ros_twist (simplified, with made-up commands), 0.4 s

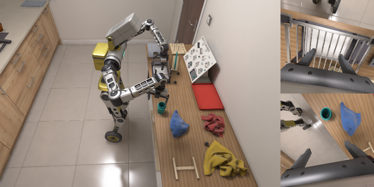R 420 -371 282, 0 0 -100, 97 -23 0, 110. L 438 201 112, 0 0 -100, -16 99 0, 75. Base. Camera 380 -1147 1238, -7 65 -76, 99 14 3

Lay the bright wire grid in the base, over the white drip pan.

right_twist: {linear: {x: 0.000, y: 0.000, z: 0.000}, angular: {x: 0.00, y: 0.00, z: 0.00}}
right_gripper: {position: 0.110}
left_twist: {linear: {x: -0.001, y: 0.001, z: -0.109}, angular: {x: 0.00, y: 0.00, z: 0.00}}
left_gripper: {position: 0.065}
cmd_vel: {linear: {x: 0.000, y: 0.000}, angular: {z: 0.000}}
